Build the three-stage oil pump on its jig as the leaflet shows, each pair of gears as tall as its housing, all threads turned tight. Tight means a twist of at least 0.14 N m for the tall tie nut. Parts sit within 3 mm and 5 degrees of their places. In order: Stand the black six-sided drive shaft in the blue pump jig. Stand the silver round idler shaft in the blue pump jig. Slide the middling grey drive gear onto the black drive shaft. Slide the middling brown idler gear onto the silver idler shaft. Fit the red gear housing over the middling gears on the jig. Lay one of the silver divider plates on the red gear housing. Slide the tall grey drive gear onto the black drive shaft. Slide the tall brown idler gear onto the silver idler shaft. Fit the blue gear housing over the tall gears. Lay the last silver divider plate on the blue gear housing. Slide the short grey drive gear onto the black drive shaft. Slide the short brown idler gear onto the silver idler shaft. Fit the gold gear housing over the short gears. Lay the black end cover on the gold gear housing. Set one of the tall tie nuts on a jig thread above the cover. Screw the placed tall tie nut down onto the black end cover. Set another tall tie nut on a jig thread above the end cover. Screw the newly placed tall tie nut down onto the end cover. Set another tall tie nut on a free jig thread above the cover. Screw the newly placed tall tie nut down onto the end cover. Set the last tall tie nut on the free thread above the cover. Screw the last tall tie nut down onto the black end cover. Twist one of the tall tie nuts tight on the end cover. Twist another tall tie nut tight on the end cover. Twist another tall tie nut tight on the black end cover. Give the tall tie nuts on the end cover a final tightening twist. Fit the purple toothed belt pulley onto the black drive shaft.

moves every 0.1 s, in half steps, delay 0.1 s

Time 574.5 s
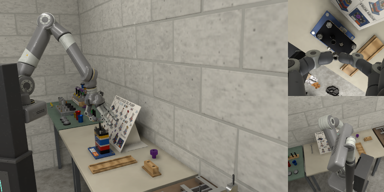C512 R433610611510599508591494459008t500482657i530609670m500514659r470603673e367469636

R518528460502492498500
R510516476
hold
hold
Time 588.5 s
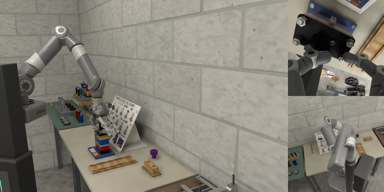C512 R435624605500600500576500434022t500478658i530624657m500524662r470624657e381484649

R504500472m500493497
R532500466m500493497
R534500486m500498499
R522500512m500501501
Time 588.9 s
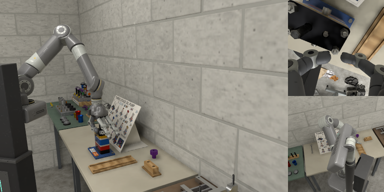C512 R436624599500600500575500434018t500477658i530624657m500518659r470624657e385485646

R526500522t500505498
R526500522
R500500526t500507497
R468498530t500507497
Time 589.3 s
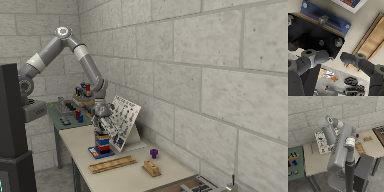C512 R440624602500600500576500435021t500474659i530624657m500519660r470624657e385486648

R464498514t500503499
R478500490t500500501
R480502480t500498501m500496498
R480500478m500494497
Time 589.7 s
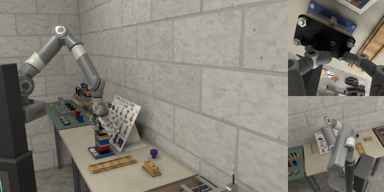C512 R435624605500600500576500435021t500480657i530624657m500524662r470624657e381484649

R502500472t500499500m500493497
R532500468m500493497e532518490
R534502486m500498499
R522500510m500501501
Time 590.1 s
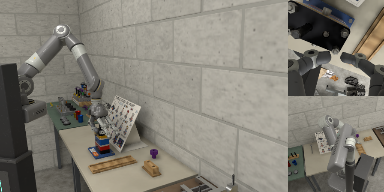C512 R436624599500600500575500434017t500478658i530624657m500518659r470624657e385485646

R526500522m500502501
R526500522t500506498
R502500528t500507497
R470500530t500507497
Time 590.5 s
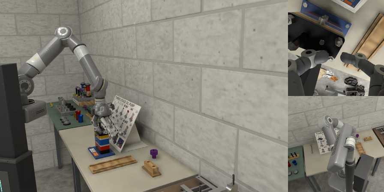C512 R439624602500600500576500435022t500473660i530624657m500519660r470624657e385487648

R464498514t500503499
R478500490t500499500
R480502480
R478500480m500494498
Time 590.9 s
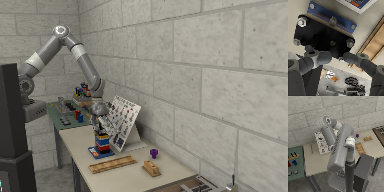C512 R435624605500600500576500435021t500480657i530624657m500524662r470624657e381484649

R502500472
R532500466m500493497
R536502484m500498499
R522500510t500501500m500501500
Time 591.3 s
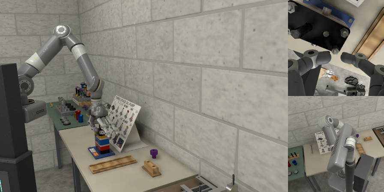C512 R436624599500600500575500434018t500478658i530624657m500519660r470624657e385485646

R526498524t500505499
R528500522t500506498
R512502516t500507498m500501501
R490500514t500508498
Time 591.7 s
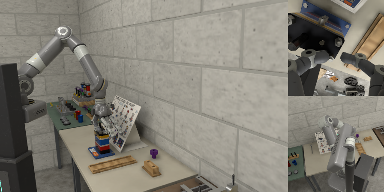C512 R439624602500600500576500435022t500474659i530624657m500519659r470624657e385486648

R484498512t500506498
Rt500501499
Rt500498500
hold
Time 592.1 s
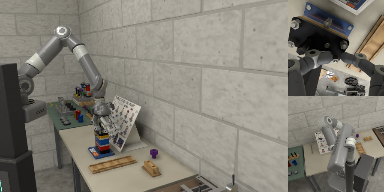C512 R438624604500600500575500434016t500481657i530624657m500520660r470624657e383485649

R498500502
R488500510
R480500514e482496512
R480500502
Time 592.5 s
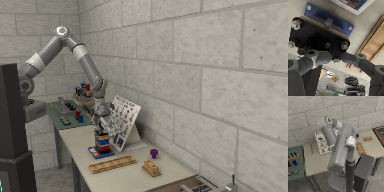C512 R438624605500600500575500434018t500479658i530624657m500520660r470624657e382485649

R482500486
R478500478m500496498
R480500480m500494497
R504500474m500493497
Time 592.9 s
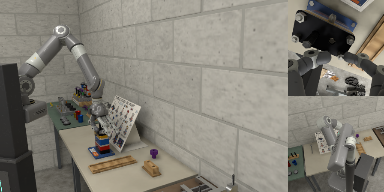C512 R434624603500600500576500434023t500479657i530624657m500524662r470624657e381484649

R532500468m500493497
R534502484m500497499
R522500510m500501501
R526500522
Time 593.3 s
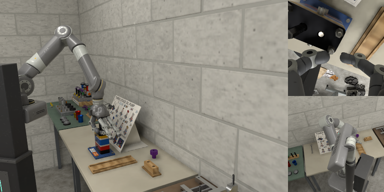C512 R436624598499600500576501434020t500475659i530624657m500517659r470624657e385485646

R528502520t500506498
R510500516t500507498
R486500512t500508497
R478498502
